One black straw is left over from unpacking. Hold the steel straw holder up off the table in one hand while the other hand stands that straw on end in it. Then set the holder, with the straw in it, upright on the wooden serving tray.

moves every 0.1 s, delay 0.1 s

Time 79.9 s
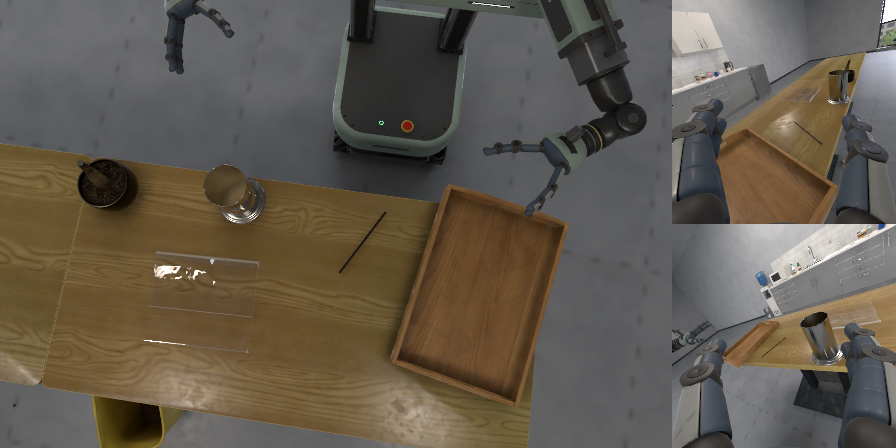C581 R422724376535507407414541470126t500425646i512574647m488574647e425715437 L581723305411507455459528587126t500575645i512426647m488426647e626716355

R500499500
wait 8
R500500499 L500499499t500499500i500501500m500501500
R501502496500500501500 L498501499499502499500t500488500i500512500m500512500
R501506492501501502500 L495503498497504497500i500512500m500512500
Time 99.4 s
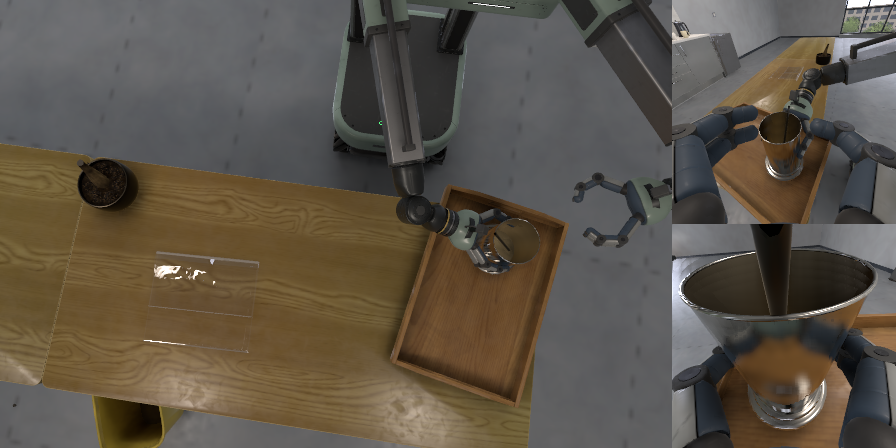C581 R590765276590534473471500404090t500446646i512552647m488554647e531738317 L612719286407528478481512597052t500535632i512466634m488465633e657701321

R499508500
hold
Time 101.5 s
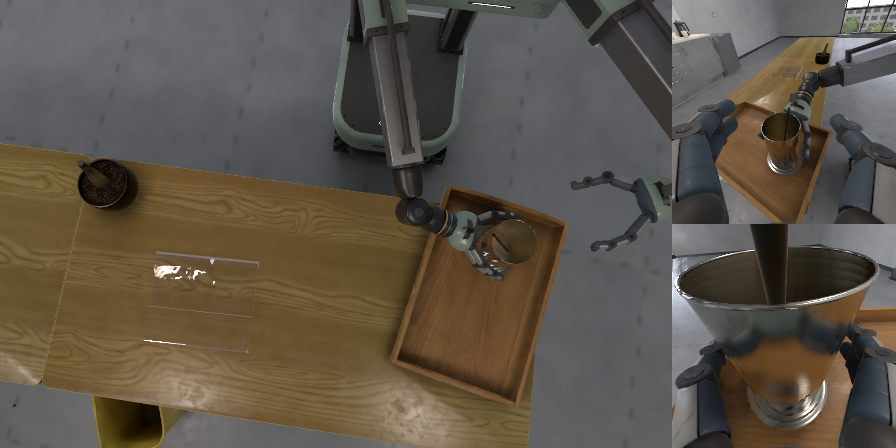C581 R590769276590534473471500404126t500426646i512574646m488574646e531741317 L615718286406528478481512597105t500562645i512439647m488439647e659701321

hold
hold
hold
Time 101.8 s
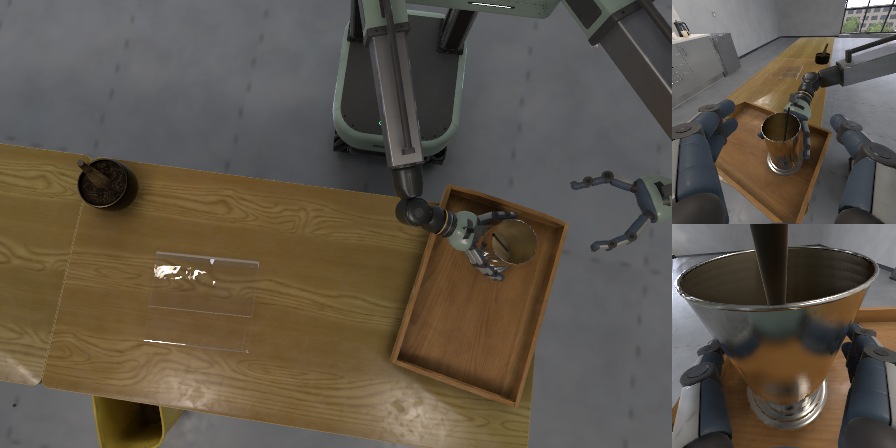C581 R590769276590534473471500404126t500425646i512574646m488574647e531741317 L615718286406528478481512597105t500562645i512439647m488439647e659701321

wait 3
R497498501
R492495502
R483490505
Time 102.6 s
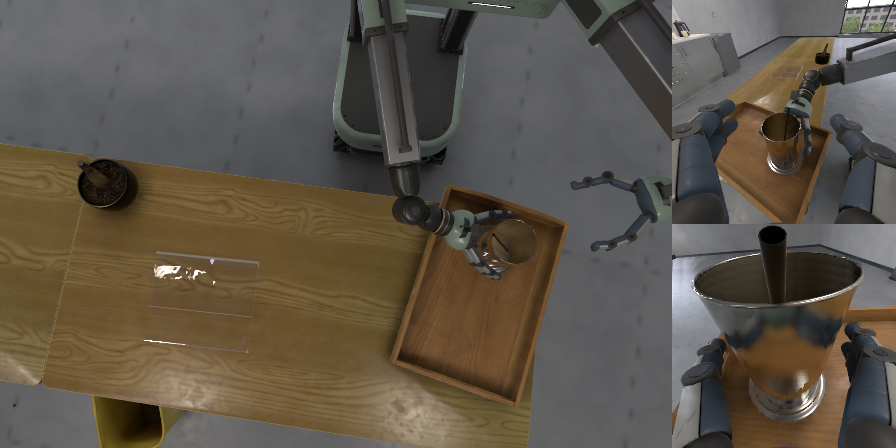C581 R586766278590534473471500404126t500425646i512574646m488574647e527739318 L615718286406528478481512597105t500562645i512439647m488439647e659701321

R457469513
R456465514
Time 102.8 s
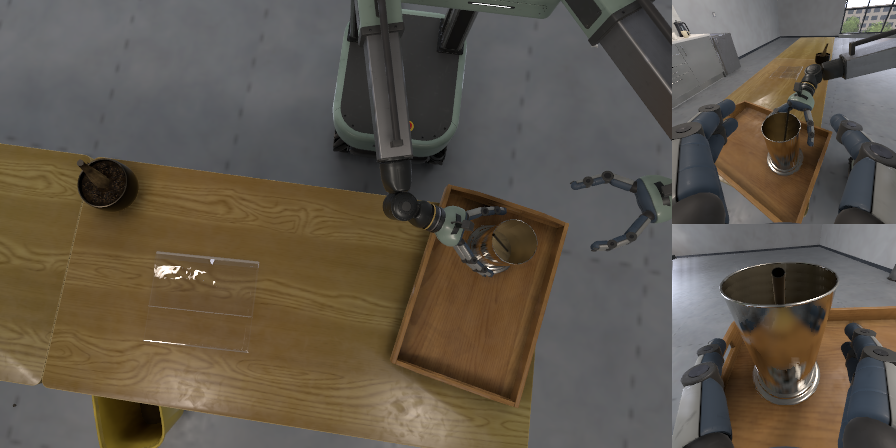C581 R579762280590534473471500404126t500425646i512574646m488574647e522735321 L615718286406528478481512597105t500562645i512439647m488439647e659701321

R458464513
R465467510
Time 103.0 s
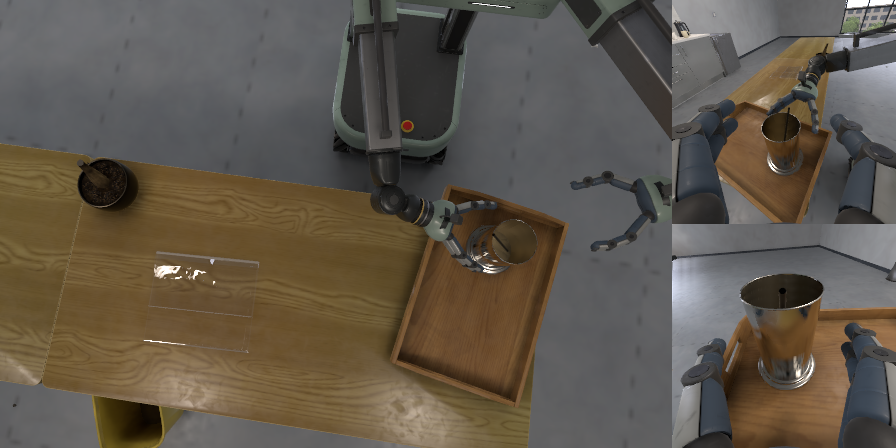C581 R574757281590534473471500404126t500425646i512574646m488574647e519732322 L615718286406528478481512597105t500562645i512439647m488439647e659701321

R474475508
R484483505
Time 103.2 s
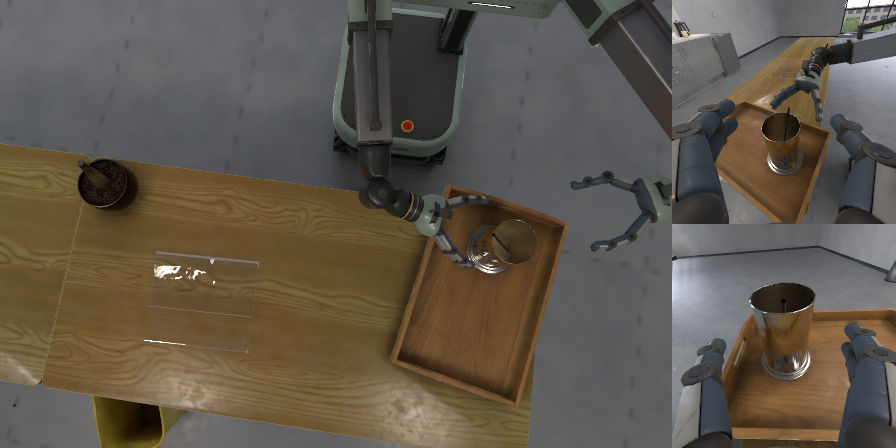C581 R567751283590534473471500404126t500425646i512574646m488574647e512726325 L615718286406528478481512597105t500562645i512439647m488439647e659701321

hold
hold
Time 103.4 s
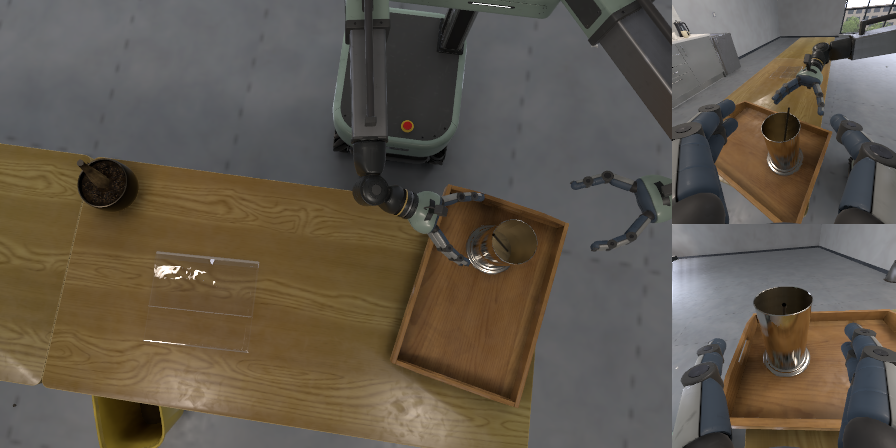C581 R566749284590534473471500404126t500425646i512574646m488574647e510724325 L615718286406528478481512597105t500562645i512439647m488439647e659701321

hold
hold
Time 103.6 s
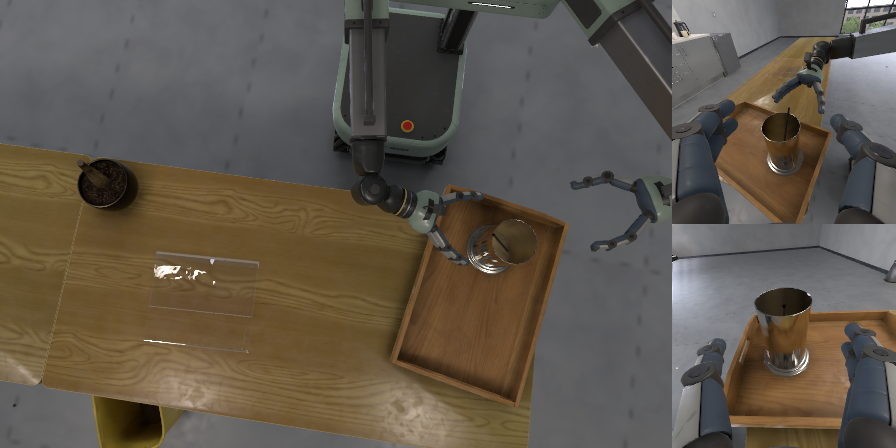C581 R565749284590534473471500404126t500425646i512574646m488574647e510724325 L615718286406528478481512597105t500562645i512439647m488439647e659701321

hold
hold
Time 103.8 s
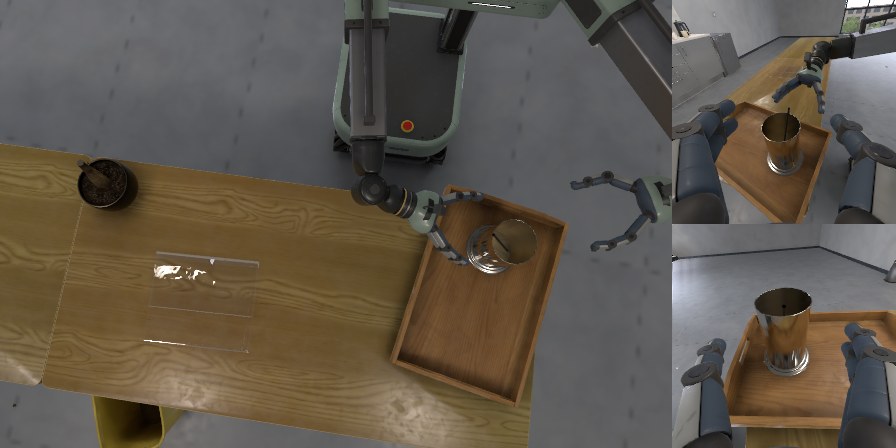C581 R565749284590534473471500404126t500425646i512574646m488574647e510724325 L615718286406528478481512597105t500562645i512439647m488439647e659701321

hold
L500498501
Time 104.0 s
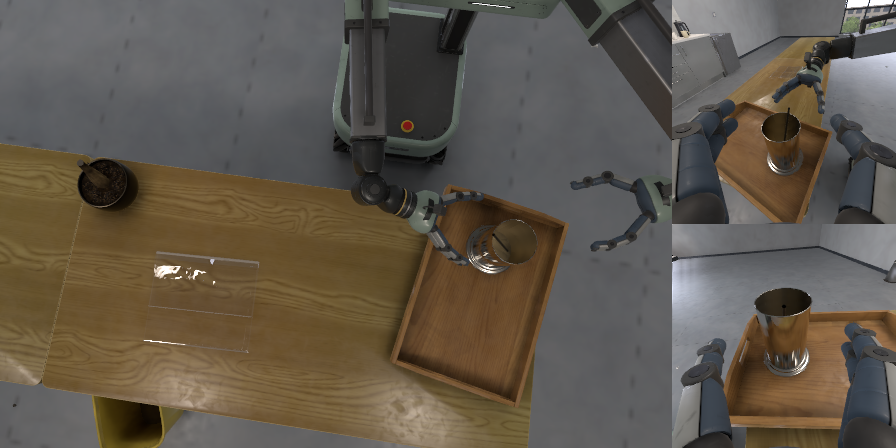C581 R565749284590534473471500404126t500425646i512574646m488574647e510724325 L615718286406528478481512597105t500562645i512439647m488439647e659701321

hold
hold
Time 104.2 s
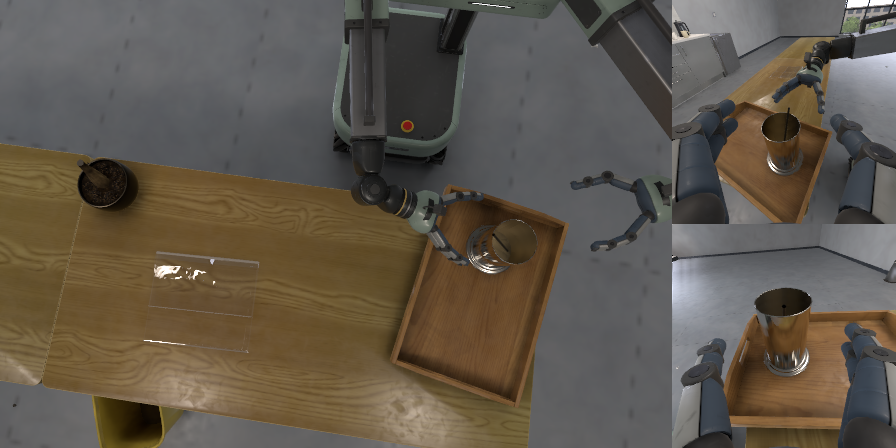C581 R565749284590534473471500404126t500425646i512574646m488574647e510724325 L615718286406528478481512597105t500562645i512439647m488439647e659701321

L500499500
done
